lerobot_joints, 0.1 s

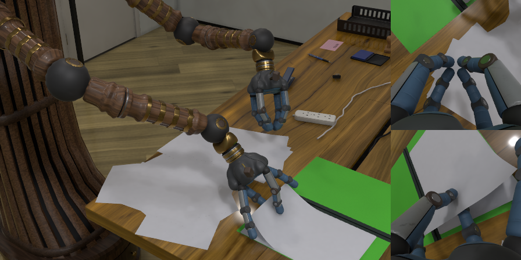R joints 11 76 -112 58 37 -43 -99, 983 -26 42, 71 2 -71, -71 -2 -71, 0, tips 0 -9 181, 127 0 172, 0 7 183, -127 0 171. L joints 55 47 -69 91 60 -73 110, 815 265 112, 41 -42 -81, -9 -90 42, 15, tips 0 17 179, 17 0 179, 0 -17 179, -18 -1 179. Torso joints 328. Base. Camera 1471 -1064 998, -50 69 -52, 82 58 -2
{"right_j1.pos": 11.4, "right_j2.pos": 75.5, "right_j3.pos": -112.0, "right_j4.pos": 58.1, "right_j5.pos": 37.2, "right_j6.pos": -42.8, "right_j7.pos": -98.8, "right_grip.pos": 0, "right_thumb_x.pos": 0.0, "right_thumb_y.pos": -8.5, "right_thumb_z.pos": 181.1, "right_index_x.pos": 126.7, "right_index_y.pos": 0.0, "right_index_z.pos": 171.5, "right_middle_x.pos": 0.0, "right_middle_y.pos": 7.5, "right_middle_z.pos": 182.7, "right_ring_x.pos": -127.0, "right_ring_y.pos": 0.2, "right_ring_z.pos": 171.4, "left_j1.pos": 55.4, "left_j2.pos": 46.8, "left_j3.pos": -69.0, "left_j4.pos": 90.9, "left_j5.pos": 59.9, "left_j6.pos": -72.7, "left_j7.pos": 110.5, "left_grip.pos": 8, "left_thumb_x.pos": 0.0, "left_thumb_y.pos": 17.3, "left_thumb_z.pos": 179.0, "left_index_x.pos": 17.3, "left_index_y.pos": -0.2, "left_index_z.pos": 178.7, "left_middle_x.pos": 0.1, "left_middle_y.pos": -17.4, "left_middle_z.pos": 178.9, "left_ring_x.pos": -17.9, "left_ring_y.pos": -0.5, "left_ring_z.pos": 179.0, "t1.pos": 327.8, "forward.pos": 0.0, "left.pos": 0.0, "turn_left.pos": 0.0}

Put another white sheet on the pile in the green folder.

{"right_j1.pos": 11.4, "right_j2.pos": 75.5, "right_j3.pos": -112.0, "right_j4.pos": 58.1, "right_j5.pos": 37.3, "right_j6.pos": -42.8, "right_j7.pos": -98.8, "right_grip.pos": 9, "right_thumb_x.pos": 0.0, "right_thumb_y.pos": -24.5, "right_thumb_z.pos": 181.1, "right_index_x.pos": 142.7, "right_index_y.pos": 0.0, "right_index_z.pos": 160.5, "right_middle_x.pos": 0.0, "right_middle_y.pos": 22.5, "right_middle_z.pos": 180.7, "right_ring_x.pos": -143.0, "right_ring_y.pos": 0.2, "right_ring_z.pos": 160.4, "left_j1.pos": 55.4, "left_j2.pos": 46.8, "left_j3.pos": -69.0, "left_j4.pos": 90.9, "left_j5.pos": 59.9, "left_j6.pos": -72.7, "left_j7.pos": 110.5, "left_grip.pos": 8, "left_thumb_x.pos": 0.0, "left_thumb_y.pos": 17.2, "left_thumb_z.pos": 178.9, "left_index_x.pos": 17.5, "left_index_y.pos": -0.5, "left_index_z.pos": 178.6, "left_middle_x.pos": 0.3, "left_middle_y.pos": -17.0, "left_middle_z.pos": 178.7, "left_ring_x.pos": -18.2, "left_ring_y.pos": -1.0, "left_ring_z.pos": 179.7, "t1.pos": 327.8, "forward.pos": 0.0, "left.pos": 0.0, "turn_left.pos": 0.0}
